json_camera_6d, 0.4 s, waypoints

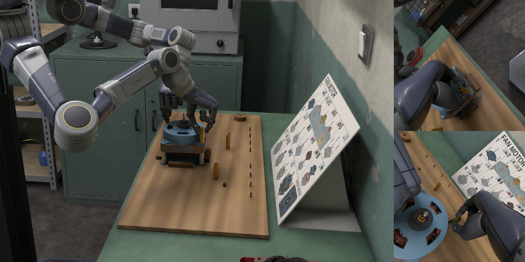R 14 -5 1330, -2 92 39, 96 -9 27, 4, tips 15 34 123, 17 61 125, 7 44 65, -10 41 58, -22 40 52. L -90 -51 1436, -1 92 39, 23 -38 90, 5, tips 16 -32 124, 17 -61 125, 7 -44 64, -10 -41 57, -22 -40 52. Base. Camera 643, 2 -92 -39
{"right": {"position": [0.014, -0.005, 1.330], "rotation": [-0.282, -0.377, 0.882, 0.959, -0.092, 0.268], "gripper": 0.004, "thumb": [0.015, 0.034, 0.123], "index": [0.017, 0.061, 0.125], "middle": [0.007, 0.044, 0.065], "ring": [-0.010, 0.041, 0.058], "little": [-0.022, 0.040, 0.052]}, "left": {"position": [-0.090, -0.051, 1.436], "rotation": [-0.973, -0.103, 0.207, 0.231, -0.380, 0.896], "gripper": 0.005, "thumb": [0.016, -0.032, 0.124], "index": [0.017, -0.061, 0.125], "middle": [0.007, -0.044, 0.064], "ring": [-0.010, -0.041, 0.057], "little": [-0.022, -0.040, 0.052]}, "base": [0.000, 0.000, 0.000]}

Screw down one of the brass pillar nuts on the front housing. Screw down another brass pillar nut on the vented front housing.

{"right": {"position": [0.015, -0.006, 1.330], "rotation": [-0.874, -0.200, 0.443, 0.486, -0.332, 0.808], "gripper": 0.007, "thumb": [0.015, 0.031, 0.123], "index": [0.016, 0.062, 0.125], "middle": [0.007, 0.045, 0.068], "ring": [-0.010, 0.041, 0.060], "little": [-0.022, 0.040, 0.055]}, "left": {"position": [-0.092, -0.052, 1.435], "rotation": [-0.858, 0.190, -0.478, -0.514, -0.348, 0.784], "gripper": 0.009, "thumb": [0.015, -0.031, 0.124], "index": [0.016, -0.063, 0.125], "middle": [0.007, -0.044, 0.068], "ring": [-0.009, -0.040, 0.063], "little": [-0.021, -0.039, 0.057]}, "base": [0.000, 0.000, 0.000]}
